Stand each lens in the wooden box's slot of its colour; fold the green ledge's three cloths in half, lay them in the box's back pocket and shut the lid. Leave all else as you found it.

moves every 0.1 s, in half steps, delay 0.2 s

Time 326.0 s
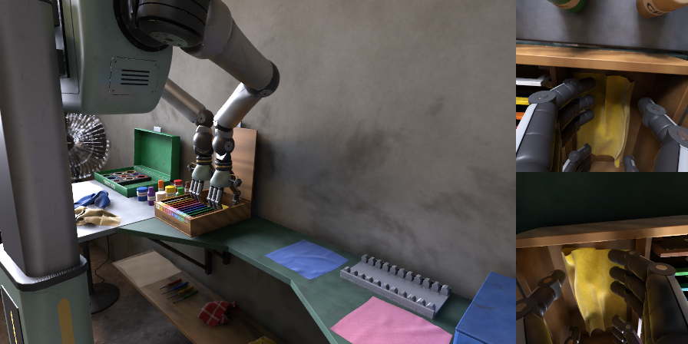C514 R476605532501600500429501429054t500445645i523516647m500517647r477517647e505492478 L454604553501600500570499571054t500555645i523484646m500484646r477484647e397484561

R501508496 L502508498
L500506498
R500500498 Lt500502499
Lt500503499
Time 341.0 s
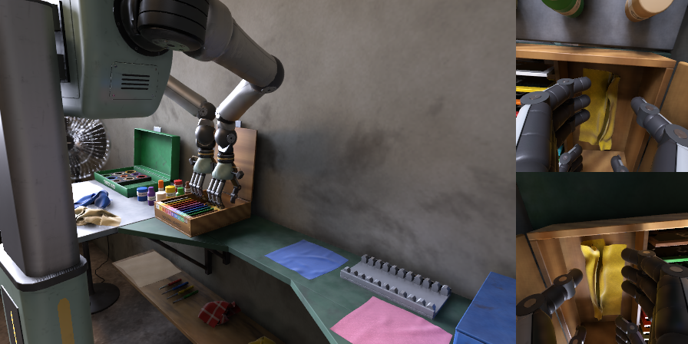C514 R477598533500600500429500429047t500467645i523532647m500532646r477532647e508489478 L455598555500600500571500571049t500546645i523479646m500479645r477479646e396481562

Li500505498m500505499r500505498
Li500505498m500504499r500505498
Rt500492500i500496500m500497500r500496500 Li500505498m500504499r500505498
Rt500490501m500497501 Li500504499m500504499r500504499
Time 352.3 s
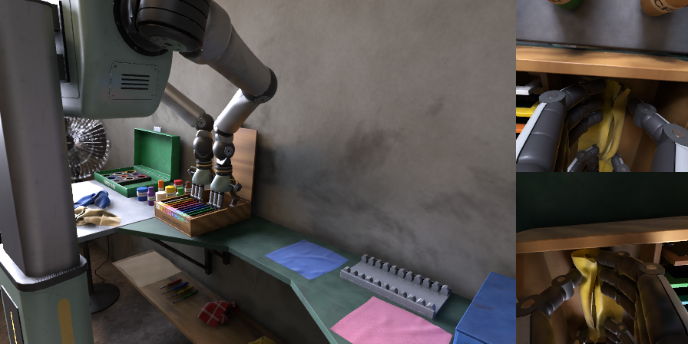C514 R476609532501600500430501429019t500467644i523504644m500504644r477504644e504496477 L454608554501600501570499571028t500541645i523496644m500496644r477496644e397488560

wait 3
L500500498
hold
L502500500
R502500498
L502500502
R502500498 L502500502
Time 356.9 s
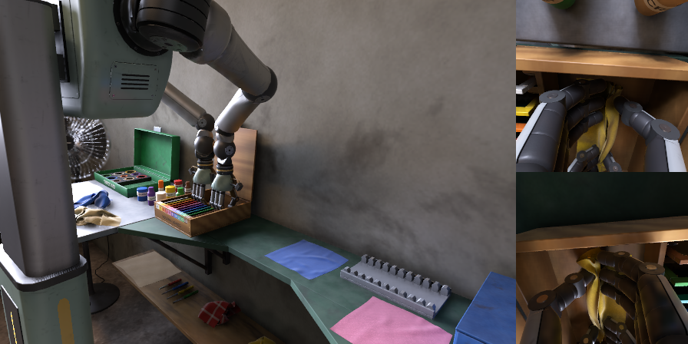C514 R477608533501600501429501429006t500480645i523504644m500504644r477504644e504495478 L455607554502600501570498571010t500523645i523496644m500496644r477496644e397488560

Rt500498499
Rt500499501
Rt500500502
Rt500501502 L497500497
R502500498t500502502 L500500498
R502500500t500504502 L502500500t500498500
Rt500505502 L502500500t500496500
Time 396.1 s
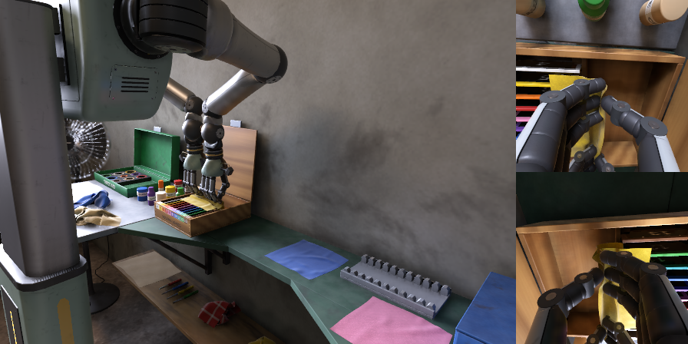C514 R471593527506600506430508429000t500493643i523507645m500510646r477507645e510482478 L450592549506600507570491571000t500508643i523495645m500492646r477497645e388478564

R513516512505500495500 L515516511505500495500
R513516514505500495500 L515516513507500494500
R515518511505500495500 L515518511505500495500
R517518511505500495500 L515518511505500495500
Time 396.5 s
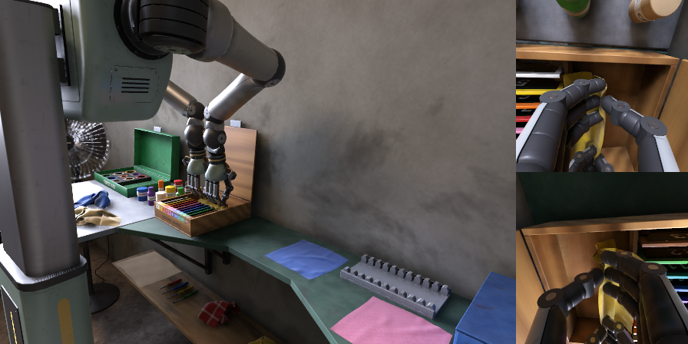C514 R474598531509599509431513429000t500493643i523507645m500510646r477507645e509485478 L453597552509599510570486570000t500508643i523495645m500491646r477496645e389480563

R515518513507500494500 L515516513505500495500
R513518514507500494500 L515516513507500492500
R514518509507500494500 L514518509507500492500
R512514508507500494500 L512516510507500494500
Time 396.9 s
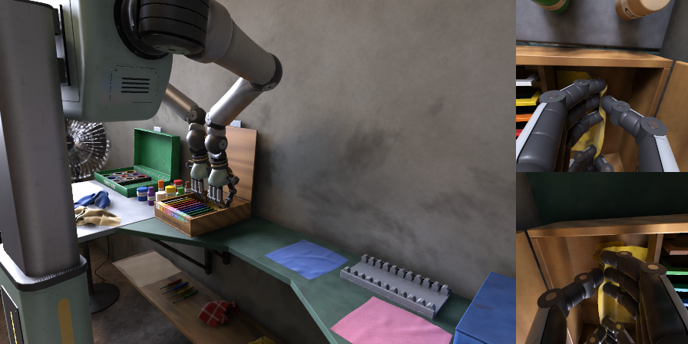C514 R477602534513598513431519430000t500493643i523507645m500510646r477507645e507487479 L456601556513598513569481570000t500508643i523495645m500491647r477496645e391483563

R509510506507500494500 L509512506507500494500
R509508504 L507506503
R504506501503500497500 L504504501503500497500
R502502500e498510498 L502500500502500498500
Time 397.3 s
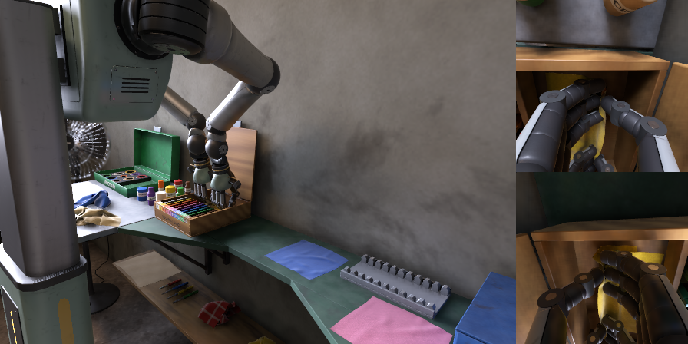C514 R480605537517597518432524431000t500493643i523507645m500510646r477507645e506490479 L459605558517597518568475569000t500508643i523495645m500491647r477496645e391486562

Re500510498 L500500498
hold
hold
hold
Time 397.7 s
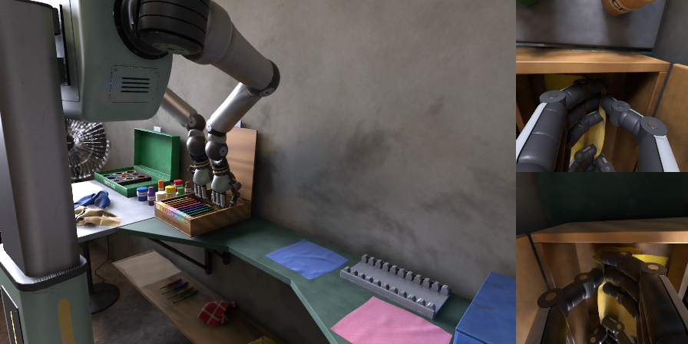C514 R480606537518597519432526431000t500493643i523507645m500510646r477507645e505491479 L459605559518597519568474569000t500508643i523495645m500491647r477496645e391487562

Rm500496499
hold
Rt500504499
R500496498 L500496498
R500490498502500498500 L500488498502500498500
R500480498503500495500t500504498m500495499r500499500 L502480498503500497500
R502468498507502494500t500505498i500499500 L502470500507500494500
R503462497509502492500 L502462500509500492500
R504460499508500490500 L504460501508500490500
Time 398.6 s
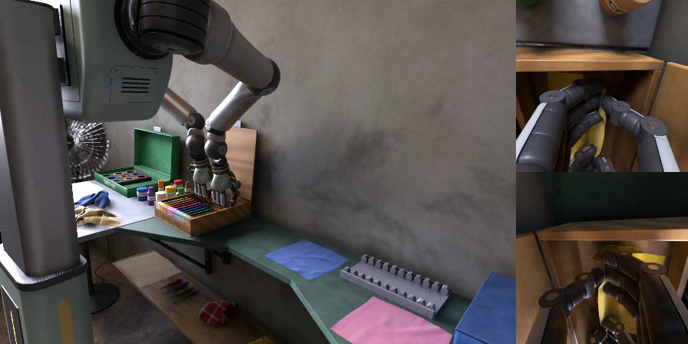C514 R480604537520596520433528431000t500494643i523507645m500510646r477507645e506490479 L460603559520596520568472568000t500508643i523495645m500491647r477496645e390486563

R505460503510500490500m500494498 L505460503510500490500
R505460503512500489500i500499500r500499500 L505460505512500489500e488480503
R507460505512500489500 L509462504512500489500
R509462504512500489500 L509462506512500489500
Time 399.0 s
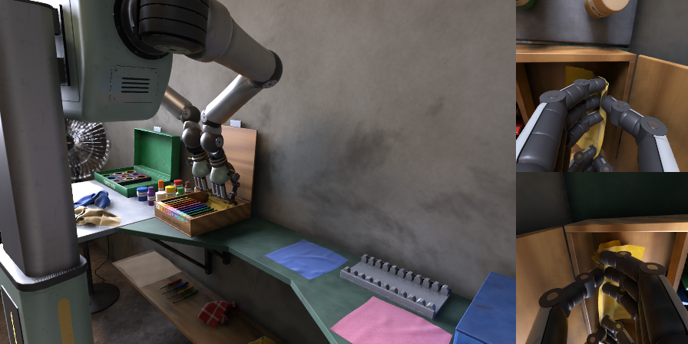C514 R481596538526593526434537434000t500494643i523506645m500510647r477506645e507485479 L460595560526593526565463566000t500508643i523495645m500491647r477496645e385482564

R509464506512500487500 L509464506512500489500
R507472505508500490500 L507470505508500490500
R505482503505500495500 L505480503507500492500
R502490502503500497500 Lm500506498
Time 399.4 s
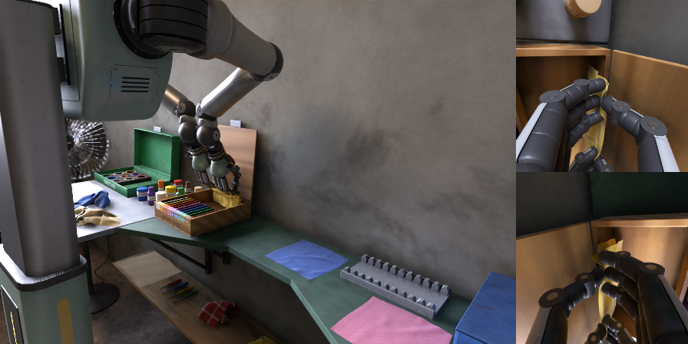C514 R483587540534588534438548438000t500494643i523505645m500510647r477505645e507481480 L462587562534588534562452562000t500508643i523495645m500491647r477496645e382479564

hold
hold
hold
hold
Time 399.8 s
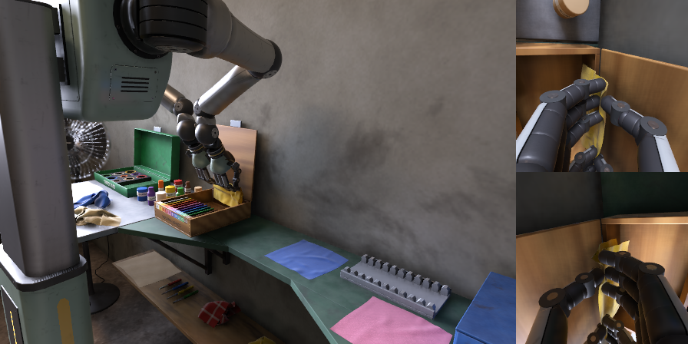C514 R484585541536586536440551439000t500494643i523505645m500510647r477505645e506479480 L463585563536586537560448561000t500507643i523495645m500491647r477496645e380478564

hold
hold
hold
hold
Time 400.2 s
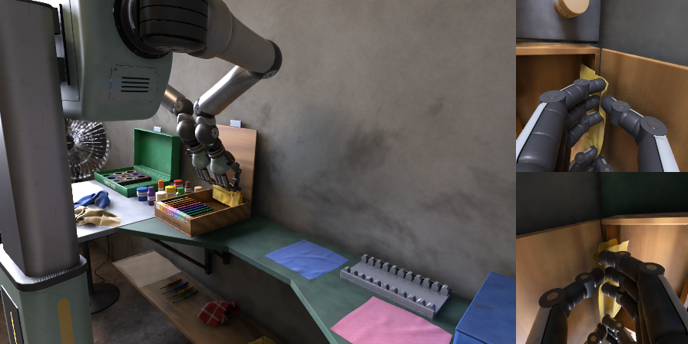C514 R484585541536586536440551439000t500494643i523505645m500510647r477505645e506479480 L463585563536586537560448561000t500507643i523495645m500491647r477496645e380478564

hold
hold
R501502496 L499500496
R501506496 L499504496498500502500
R499510496498500502500 L501510496
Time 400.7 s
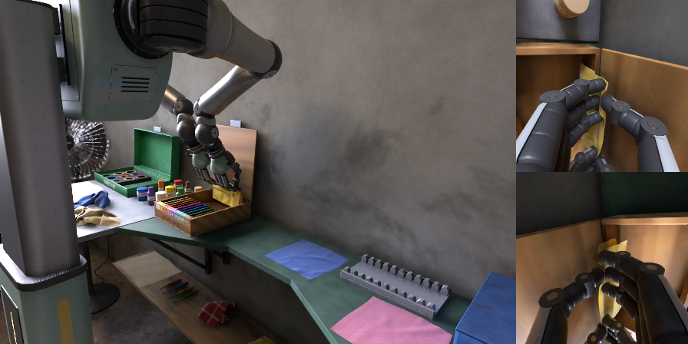C514 R484585541536586536440551439000t500494643i523505645m500510647r477505645e506479480 L463585563536586537560448561000t500507643i523495645m500491647r477496645e380478564

R499514496 L502514498498500502500
R499516496498500502500 L499518496498500502500
R499518494497500503500 L497518495497500503500
R496518493495500505500 L494518491495500505500
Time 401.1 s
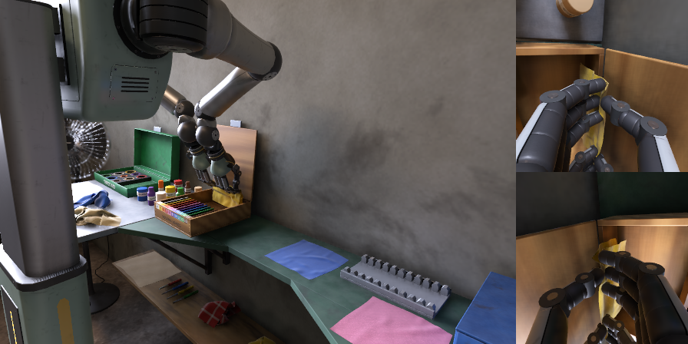C514 R484588541535587536439550439000t500494643i523505645m500510647r477505645e506481480 L463587563535587536561450561000t500507643i523495645m500491647r477496645e381479564

R492518491493500508500 L494518491493500508500
R492516490493500508500 L492516490491500508500
R491516488491500508500 L491514488491500508500
R491514486490500510500 L491514486492500510500
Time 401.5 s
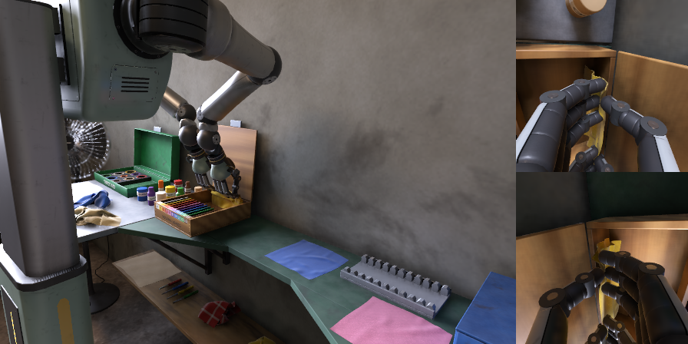C514 R483592540532589532437545437000t500494643i523505645m500510647r477505645e506484480 L462592561532589532563455563000t500508643i523495645m500491647r477496645e383481564

R491514486490500510500 L489514486492500510500
R491514488492500510500 L489514488492500510500
R489514488492500510500 L489514488490500510500
R491514488490500510500t500505498 L489514486488500511500
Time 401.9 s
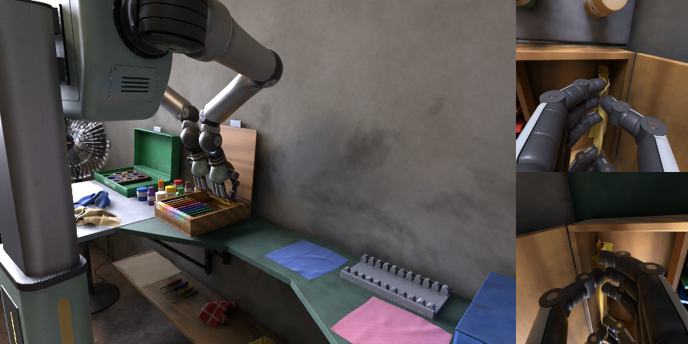C514 R481596537526593526435536434000t500494643i523505645m500510647r477505645e507486479 L460595559526593526566463566000t500508643i523495645m500491647r477496645e385482564

R491514488488500511500 L491514486488500511500
R489514488488500511500 L491512488488500513500
R489512488488500513500 L491512488488500513500
R491512488488500513500 L491512488488500513500
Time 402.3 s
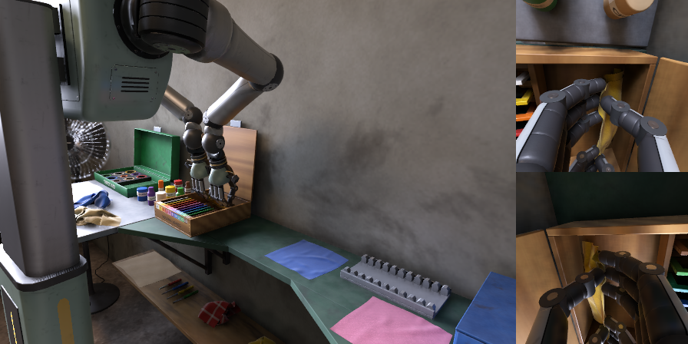C514 R479600535519597518432526432000t500494643i523505645m500510647r477505645e508488478 L457599556518597518568474569000t500507643i523495645m500491647r477496645e388484563

R493514487488500513500t500505498 L489514488488500513500
R491514488488500511500 L489514488488500511500
R494512489488500511500 L489512488488500511500e525504495
R492510491490500510500m500493498 L494510491492500510500
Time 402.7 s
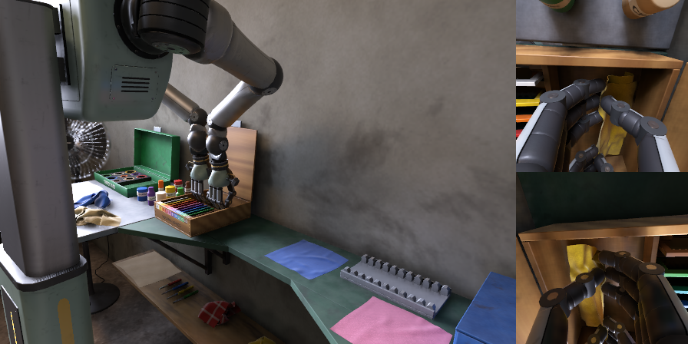C514 R476603533509599509430513430000t500494643i523505645m500511647r477505645e507491478 L455602554509599509570487570000t500507643i523495645m500491647r477497645e392485562

R494508493494500509500 L496506493494500509500
R497506495495500507500 L496504493493500508500
R501502496497500503500t500505498i500499500 L499502494
R499500494r500499500 Li500501500
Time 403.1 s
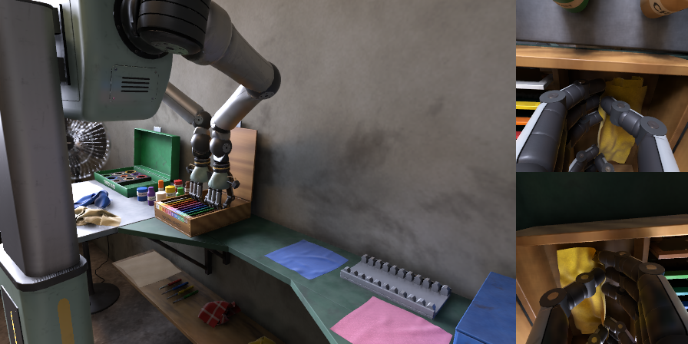C514 R474606531502600502430503429000t500494643i523505645m500511647r477505645e506493478 L453605552501600502570498571000t500507643i523495645m500491647r477497645e396486561

L500500498500500500500
L500498498
R502498498t500506497
hold
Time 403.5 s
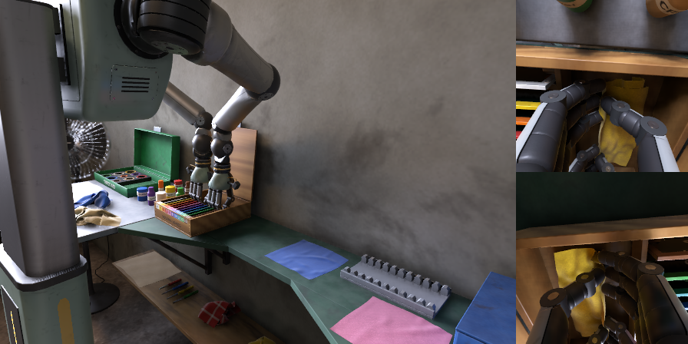C514 R474606531500600500430500429000t500494644i523504645m500511647r477505645e506494478 L453606552500600500570500571000t500507643i523495645m500491647r477497645e397486561

Rm500492497
hold
R499496496 L500496498
R499494496498500502500 L497494497
R499490496 L497490495498500502500
R497490495498500502500 L497490495
R497490495498500502500 L499490496498500502500
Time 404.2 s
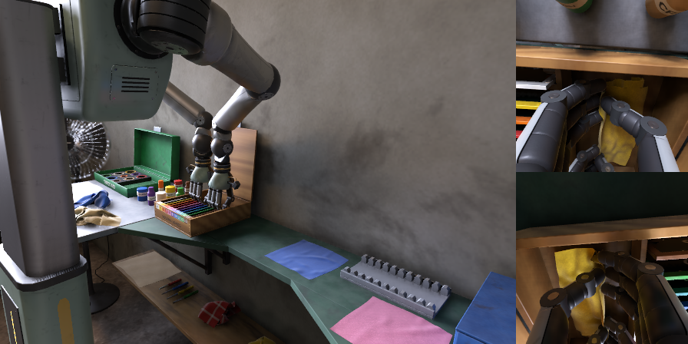C514 R474606531500600500429500429000t500494644i523504645m500511647r477504645e506493478 L453605552500600500570500571000t500507643i523496645m500491647r477497645e396486561

R499490494498500502500 L497490497
R497490495498500502500 L497490497498500502500
R497490495 L497492495
R499492496498500500500 L499492496
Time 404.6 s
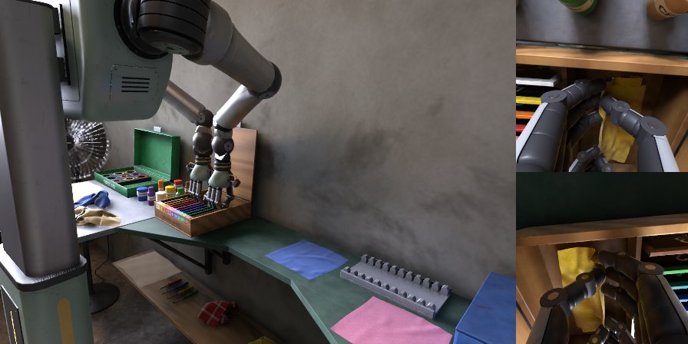C514 R474604530498600498429498429000t500494644i523504645m500511647r477504645e507493478 L452604552498600499570502571000t500507643i523496645m500491647r477497645e396485561

R499496496
hold
R499498496
L499498496
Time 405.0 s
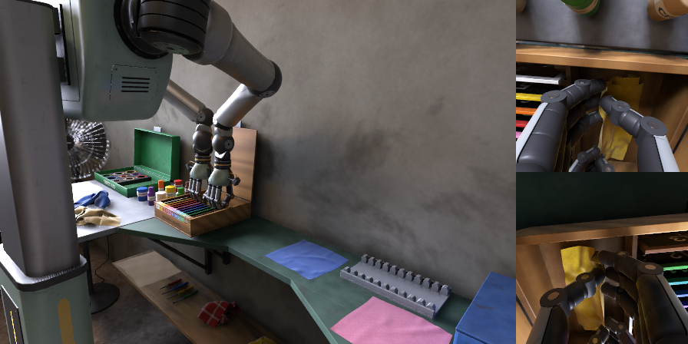C514 R473603530498600497429496429000t500494644i523504645m500511647r477504645e507492478 L452602551497600498570503571000t500507643i523496645m500491647r477497645e396484562

hold
R502494498502500500500 L500494498
R502488500503500497500 L502488500503500497500
R502480502507500494500e505480503 L506480501507500492500
R505472503510500492500 L507472503508500490500
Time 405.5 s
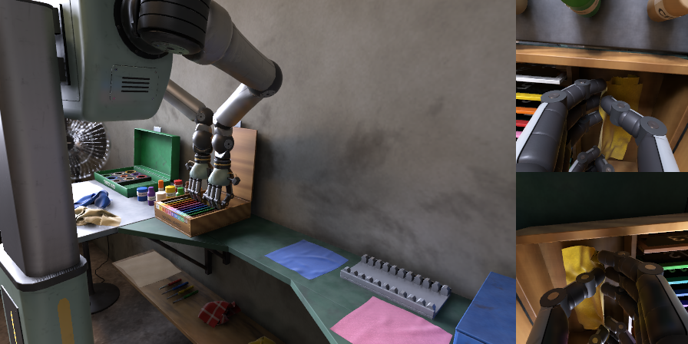C514 R473602530498600498429497429000t500494644i523504645m500511647r477504645e507492478 L452602551498600498570503571000t500507643i523496645m500491647r477497645e396484562

R509464504514500487500 L508466507512500487500
R511464506515500485500 L512464508514500487500
R512466508516500486500 L512466510516500486500
R512468510515500485500 L515468511517500484500
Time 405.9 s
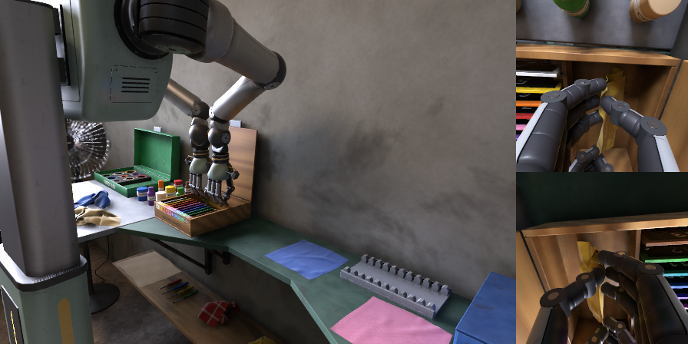C514 R475596532506600506430509429000t500494644i523504645m500511647r477504645e509486478 L453596553506600506570492571000t500507643i523496645m500491647r477497645e392481563

R513470512515500485500 L515470511517500482500
R513474512515500485500 L513472512515500485500
R515474511517500484500 L513474512515500485500
R515476511517500484500 L517476511515500485500
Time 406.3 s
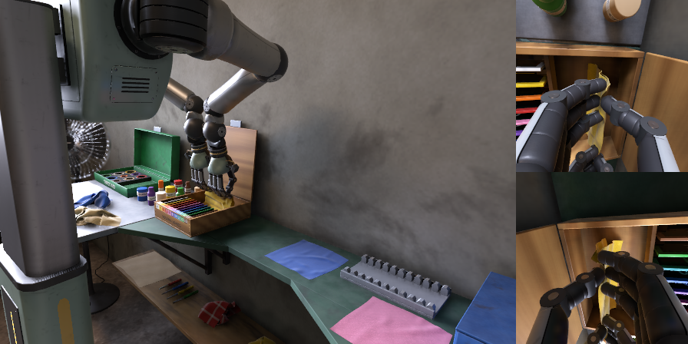C514 R478590535517597517432524431000t500494644i523504645m500511647r477504645e510482478 L457589556518597518568475569000t500507643i523496645m500491647r477497645e386478564

R517478513517500484500 L515478511517500484500
R515482513515500485500 L517480513517500484500e488498501
R515484511515500485500 L515484511515500485500e490498500
R512486510514500487500 L512486510512500487500
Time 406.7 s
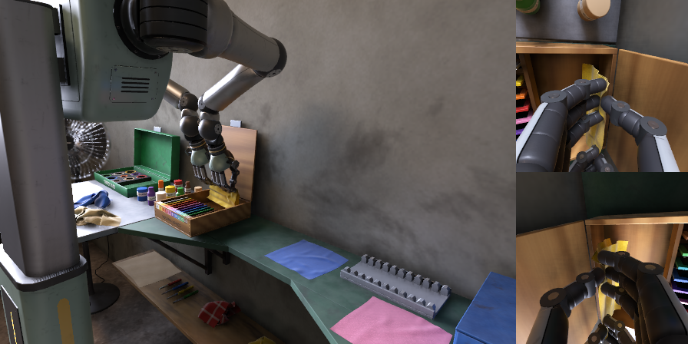C514 R482585538528591529436541435000t500494643i523504645m500511647r477504645e509478479 L460584560529591529564459565000t500507643i523496645m500491647r477497645e382477564

R509490506510500490500 L509490506510500490500
R507492503507500492500 L507492505507500492500
R504494499 L502496502503500497500
R502496500
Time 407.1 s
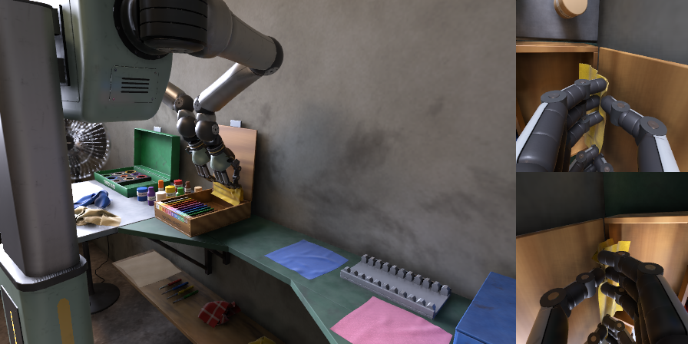C514 R484582541536586537440552439000t500494643i523504645m500511647r477504645e507477480 L463582562536586536560449561000t500507643i523496645m500491647r477497645e380477565

R502498498502500500500 L501498496502500500500
hold
hold
L500498498
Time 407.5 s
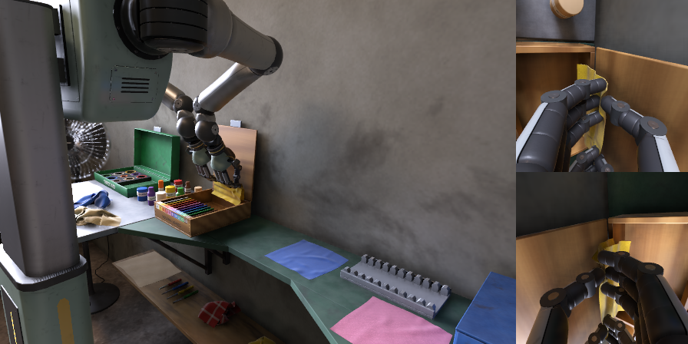C514 R485582541537585538440553440000t500494643i523504645m500511647r477504645e507477480 L463582563537585538560447560000t500507643i523496645m500491647r477497645e380477565

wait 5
R500498498
hold
hold
hold
hold
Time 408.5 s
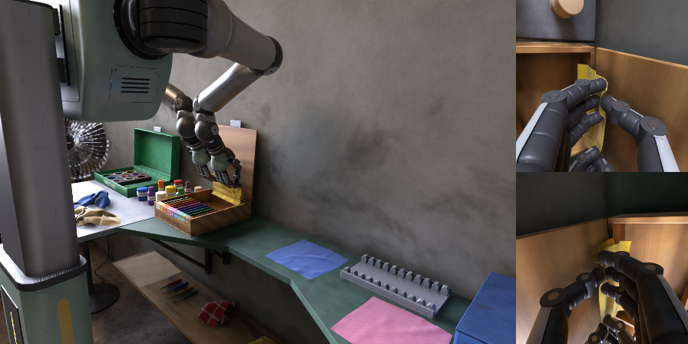C514 R485582541537585538440553440000t500494643i523504645m500511647r477504645e507477480 L463582563537585538560447560000t500507643i523496645m500491647r477497645e379477565

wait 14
R496494493497500503500 L496494493497500503500
R492488490493500506500 L494488489493500506500
R488482484490500510500 L489480486490500510500
R485480479486500513500 L484478481488500513500
R480476476483500516500 L480476476485500515500
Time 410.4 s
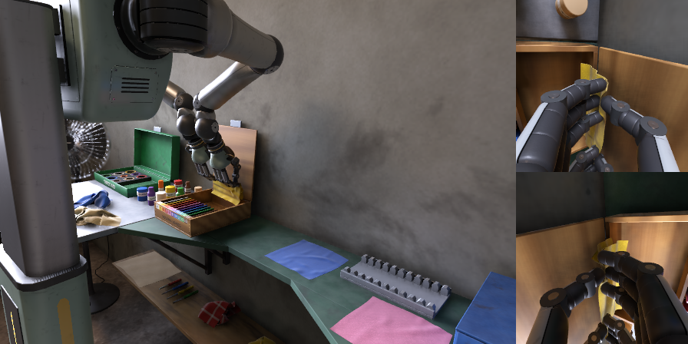C514 R483581540534587535439549438000t500494643i523504645m500511647r477504645e507476480 L462580562535587534561451562000t500507643i523496645m500491647r477497645e379476565

R476478472481500518500 L476478472481500518500
R473482469481500518500 L473482469482500520500
R470488465481500518500 L468490466482500520500
R468492466479500519500e505498497 L468492466480500521500
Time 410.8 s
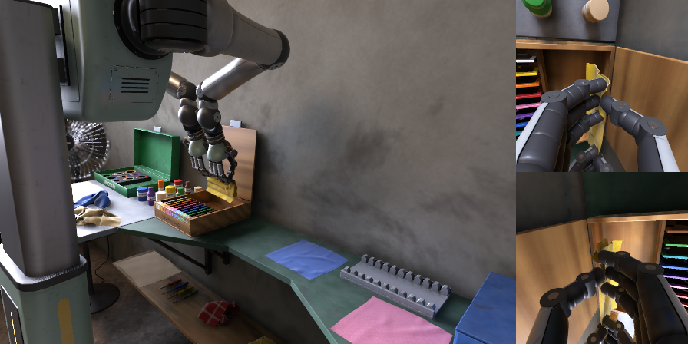C514 R478576535523594523434533433000t500495643i523504645m500511647r477504645e511474478 L457576557524594523566467567000t500507643i523496645m500491647r477497645e380471565

R468496464479500519500e505504497 L468494464480500521500
R465498462481500518500e505506497 L465498462481500518500
R465502462485500515500 L465502462485500515500
R468504466488500513500t500505498 L468504466488500513500e508500500
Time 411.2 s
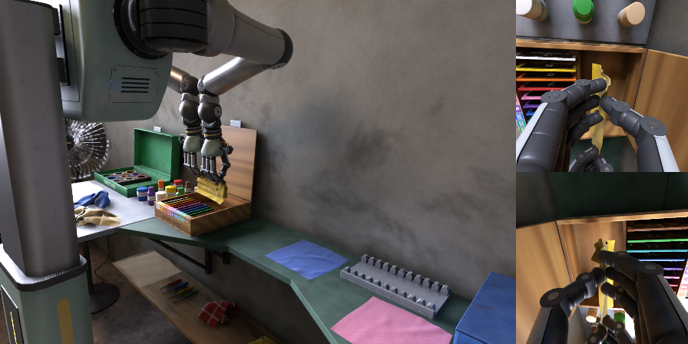C514 R471575527510599509430513429000t500495643i523504645m500511647r477504645e513473477 L450575549509599509570487570000t500507643i523496645m500491647r477497645e382469565

R471508467492500510500 L471508467492500510500
R478508474495500505500 L479508476495500505500
R486506481497500503500 L486506483497500503500
R494500491498500502500 L494500491498500502500
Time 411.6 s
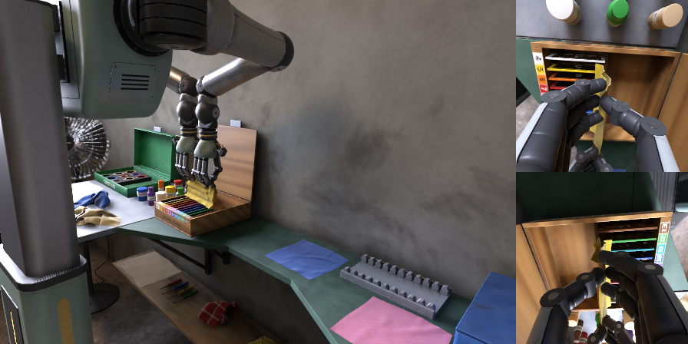C514 R464577520501600501430501429000t500495643i523504645m500511648r477504645e514475477 L443577542501600501570499571000t500507643i523496645m500491647r477496645e383469565

R499500496
hold
hold
hold
